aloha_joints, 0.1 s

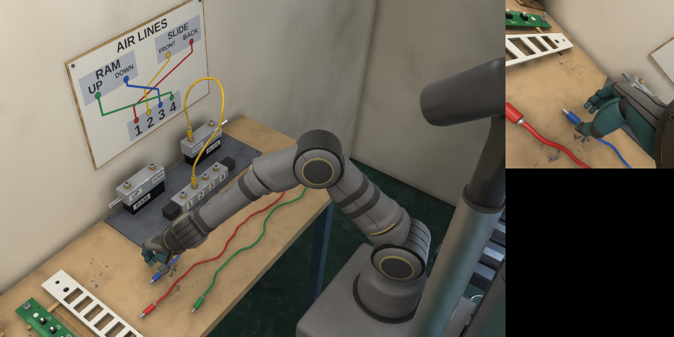R joints -18 37 17 99 109 -26 -90, 529 248 890, 0 5 -100, 100 1 0, 28, tips 13 19 104, 18 60 105, 3 60 106. Torso joints 558. Base. Camera -116 695 1900, 46 -57 -68, -78 -62 0
[-0.307, 0.651, 0.305, 1.720, 1.903, -0.458, -1.572, 0.35, 0.013, 0.019, 0.104, 0.018, 0.060, 0.105, 0.003, 0.060, 0.106, 0.558, 0.000, 0.000, 0.000]

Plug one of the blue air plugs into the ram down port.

[-0.351, 0.707, 0.263, 1.705, 1.824, -0.432, -1.479, 0.35, 0.013, 0.019, 0.104, 0.018, 0.060, 0.105, 0.003, 0.060, 0.106, 0.558, 0.000, 0.000, 0.000]
